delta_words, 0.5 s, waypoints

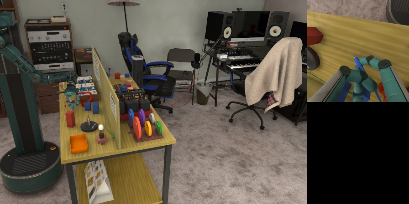R -585 917 1713, 9 95 -29, 4 28 96, 20, tips 0 29 103, 12 7 150, -11 7 150. Base. Camera 1792, 1 45 89, 100 -3 0

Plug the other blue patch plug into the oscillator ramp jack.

R left 60 up 51 away 91 tipaway 16 tipright 19 close 15t500500500i487492492m513492492 B500500500
